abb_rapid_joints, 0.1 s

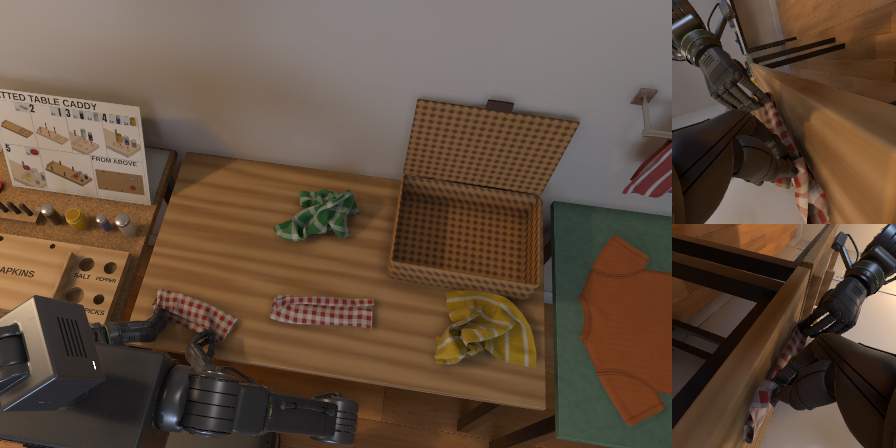R joints 9 47 -91 124 -62 -57 20, 277 -70 25, 85 -17 -50, 20 98 1, 0, tips 11 36 104, 18 43 106, 1 41 106, -11 39 103, -24 41 92. L joints 5 56 -71 122 -53 -15 11, 313 73 26, 84 -21 -50, 24 97 -1, 0, tips 12 -34 106, 19 -42 105, 5 -42 107, -11 -40 102, -23 -41 92. Torso joints 765. Base. Camera -51 -435 1420, 45 6 -89, 15 -99 1
T_ROB_R: MoveAbsJ [9.0,47.0,-91.5,124.1,-62.5,-56.9,20.4], vmax, fine, tool0;
T_ROB_R: g_MoveTo 0.0;
T_ROB_R: Set_thumb [10.8,35.9,104.3];
T_ROB_R: Set_index [18.2,43.5,105.9];
T_ROB_R: Set_middle [1.4,41.5,106.1];
T_ROB_R: Set_ring [-10.7,39.4,102.6];
T_ROB_R: Set_little [-23.7,41.4,91.9];
T_ROB_L: MoveAbsJ [5.3,55.7,-71.2,121.5,-53.2,-15.2,10.7], vmax, fine, tool0;
T_ROB_L: g_MoveTo 0.0;
T_ROB_L: Set_thumb [12.1,-34.4,105.7];
T_ROB_L: Set_index [18.9,-41.6,105.3];
T_ROB_L: Set_middle [5.0,-42.5,106.6];
T_ROB_L: Set_ring [-10.9,-39.8,102.2];
T_ROB_L: Set_little [-22.9,-41.2,91.9];
Set_torso [765.0];
Set_base [0.0,0.0,0.0];

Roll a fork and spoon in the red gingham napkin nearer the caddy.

T_ROB_R: MoveAbsJ [8.7,47.0,-91.6,124.1,-62.6,-57.2,20.3], vmax, fine, tool0;
T_ROB_R: g_MoveTo 16.7;
T_ROB_R: Set_thumb [12.8,19.9,104.3];
T_ROB_R: Set_index [17.2,57.5,105.9];
T_ROB_R: Set_middle [2.3,56.5,105.1];
T_ROB_R: Set_ring [-11.7,58.4,102.6];
T_ROB_R: Set_little [-23.7,58.4,92.8];
T_ROB_L: MoveAbsJ [4.8,56.0,-71.1,121.9,-53.5,-15.3,10.7], vmax, fine, tool0;
T_ROB_L: g_MoveTo 16.4;
T_ROB_L: Set_thumb [13.1,-20.4,104.6];
T_ROB_L: Set_index [17.9,-54.6,105.3];
T_ROB_L: Set_middle [3.0,-58.5,105.6];
T_ROB_L: Set_ring [-10.9,-55.8,102.2];
T_ROB_L: Set_little [-22.9,-60.2,91.9];
Set_base [-0.1,-0.1,0.0];
